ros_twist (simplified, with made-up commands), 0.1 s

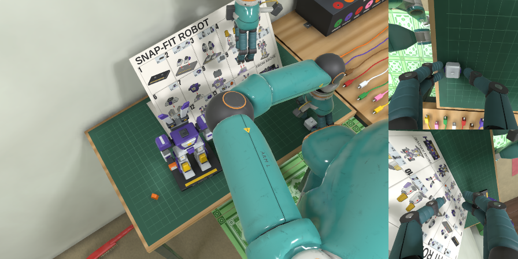R 482 -124 232, -3 16 -99, -81 57 12, 34, tips 0 -26 146, 12 25 147, -12 25 146. L 269 -191 26, -3 1 -100, 98 -21 -3, 39, tips 0 29 146, 12 -27 147, -12 -27 147. Base. Camera 92 311 898, 41 -25 -88, -69 -72 -12

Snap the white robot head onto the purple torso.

right_twist: {linear: {x: 0.000, y: 0.000, z: 0.000}, angular: {x: 0.00, y: 0.00, z: 0.00}}
right_gripper: {position: 0.034}
right_thumb: {thumb_x: 0.000, thumb_y: 0.000, thumb_z: 0.000}
right_index: {index_x: 0.000, index_y: 0.000, index_z: 0.000}
right_middle: {middle_x: 0.000, middle_y: 0.000, middle_z: 0.000}
left_twist: {linear: {x: 0.000, y: -0.001, z: -0.008}, angular: {x: 0.00, y: 0.00, z: 0.00}}
left_gripper: {position: 0.030}
left_thumb: {thumb_x: 0.000, thumb_y: -0.017, thumb_z: 0.001}
left_index: {index_x: 0.000, index_y: 0.018, index_z: 0.000}
left_middle: {middle_x: 0.000, middle_y: 0.032, middle_z: -0.002}
cmd_vel: {linear: {x: 0.000, y: 0.000}, angular: {z: 0.00}}
